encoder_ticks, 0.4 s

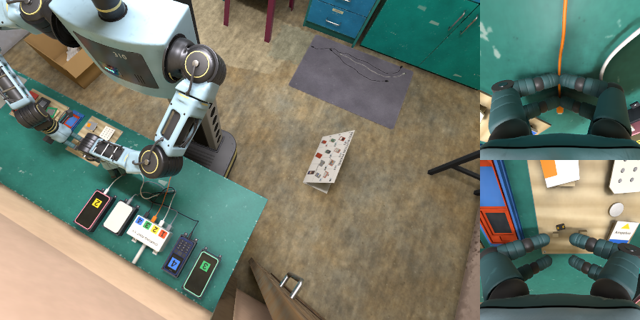R joints 73 79 -116 123 60 -58 -30, 311 -314 832, 0 0 -100, 9 100 0, 23, tips 19 -20 109, 19 19 109, -19 20 109, -19 -19 109. L joints 60 -4 -106 78 62 -72 -52, 323 -99 794, 0 0 -100, 81 59 0, 0, tips 19 5 109, 19 -7 108, -19 -6 108, -19 6 108. Torso joints 775. Base. Camera 424 477 1774, -30 -13 -95, -38 93 -1
2879,2942,729,3449,2731,1391,1703,23,19,-20,109,19,19,109,-19,20,109,-19,-19,109,2733,2002,838,2939,2754,1231,1451,0,19,5,109,19,-7,108,-19,-6,108,-19,6,108,775,0,0,2048

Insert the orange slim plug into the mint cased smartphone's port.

2879,2942,728,3449,2731,1392,1703,23,19,-20,109,19,20,109,-19,20,109,-19,-20,109,2749,2010,850,2970,2762,1211,1462,0,19,2,107,19,-1,105,-19,-2,105,-19,2,105,775,0,0,2048
